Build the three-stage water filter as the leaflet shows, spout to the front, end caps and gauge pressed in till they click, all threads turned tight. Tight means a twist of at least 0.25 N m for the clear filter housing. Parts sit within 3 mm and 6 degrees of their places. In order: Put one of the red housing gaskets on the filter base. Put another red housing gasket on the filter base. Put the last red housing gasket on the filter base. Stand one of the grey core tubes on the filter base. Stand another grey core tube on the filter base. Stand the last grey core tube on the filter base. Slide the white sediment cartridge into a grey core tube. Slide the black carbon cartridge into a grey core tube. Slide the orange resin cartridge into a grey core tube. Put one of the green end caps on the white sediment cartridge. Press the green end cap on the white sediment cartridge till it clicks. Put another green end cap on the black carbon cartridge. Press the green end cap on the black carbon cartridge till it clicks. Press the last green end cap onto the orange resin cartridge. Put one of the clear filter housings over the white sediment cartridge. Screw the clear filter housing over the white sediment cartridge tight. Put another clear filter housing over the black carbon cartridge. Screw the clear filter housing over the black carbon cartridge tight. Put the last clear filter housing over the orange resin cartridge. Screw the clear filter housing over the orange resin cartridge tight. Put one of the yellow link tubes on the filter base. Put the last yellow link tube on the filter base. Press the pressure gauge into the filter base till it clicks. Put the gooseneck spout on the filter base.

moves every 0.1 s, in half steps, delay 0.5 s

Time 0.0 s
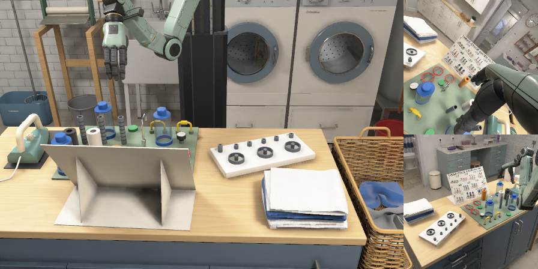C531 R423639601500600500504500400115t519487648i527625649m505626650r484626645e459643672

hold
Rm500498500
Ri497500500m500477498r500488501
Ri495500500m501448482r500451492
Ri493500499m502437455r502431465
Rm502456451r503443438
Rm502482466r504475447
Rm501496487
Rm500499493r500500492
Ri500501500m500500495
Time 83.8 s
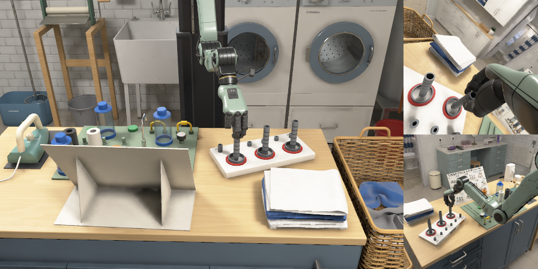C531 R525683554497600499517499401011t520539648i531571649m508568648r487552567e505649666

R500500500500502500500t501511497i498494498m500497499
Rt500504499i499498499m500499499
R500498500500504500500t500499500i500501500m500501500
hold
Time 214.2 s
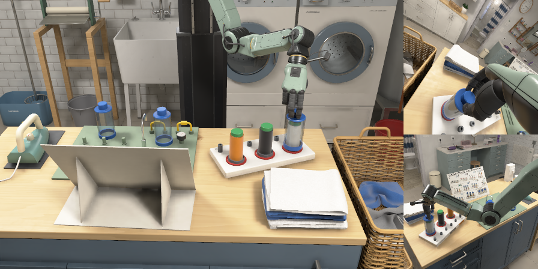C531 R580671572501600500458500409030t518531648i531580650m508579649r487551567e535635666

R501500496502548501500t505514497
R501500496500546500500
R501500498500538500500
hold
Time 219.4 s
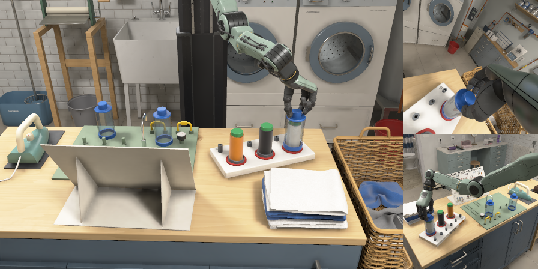C531 R580671572500600500587500549041t519526648i531586650m508586650r487548579e527611633

R498500499500532500500t501510499i499496499m500498499r500500497
R498500499500550500500t501513498i499493499m499496498r500500496
R497500501500562500500t501510499i499494499
R500502500500572500500t502510498m500495498r500500497
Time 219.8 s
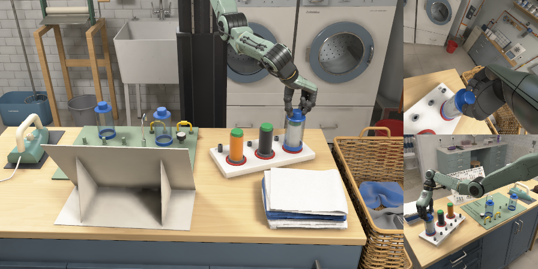C531 R580671572500600500588500547033t519528649i531581650m508581650r487548579e526612633

R500502500498576499500t502511498i499492498m500494498r500500497
R500500500498574499500t502512497r500500497
R500500500500574500500r500501497
R500502500500572500500r500501497
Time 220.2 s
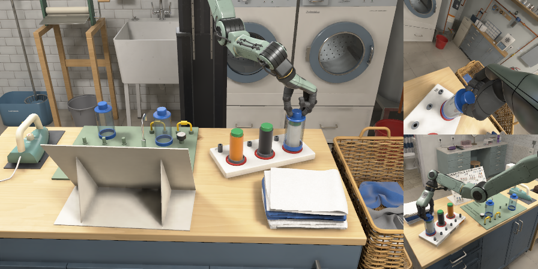C531 R580671571500600500597500526031t519530648i531580650m508580650r487548577e524619639

R500500500498570499500
R502500501498568499500r500501497
R502500501499568502500
R500500500499568502500
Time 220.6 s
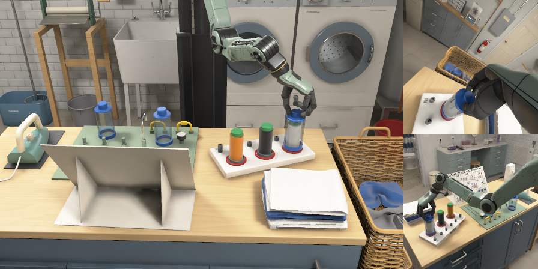C531 R580671571500600500596500471030t519531649i531580650m508580649r487548573e520632654

R500500500500568500500t503512497r499502499
R502500501500568500500
R502500501499568502500
R502500501499570502500
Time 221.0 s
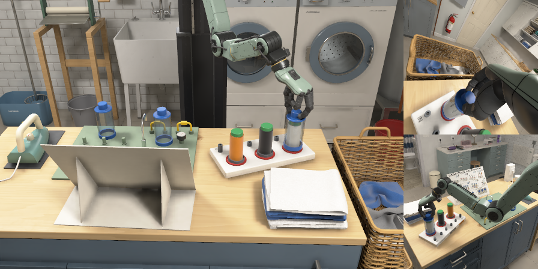C531 R580671571501600500567500425030t518530648i531580650m508579649r487550569e520639665

R502500501499572502500
R503500499501574503500
R503502499502576501500
R503500499502578501500
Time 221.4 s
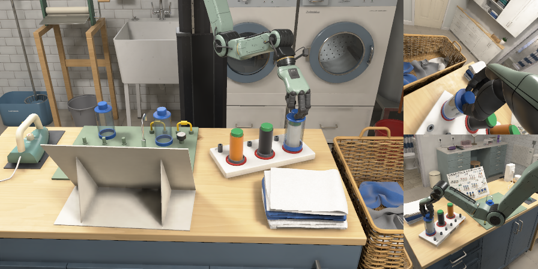C531 R580671572501600501520500402030t519530648i531579650m508579649r486552567e525640669

R503500499501576503500
R503500499501572503500
R503500499502568501500
R501500498502562501500
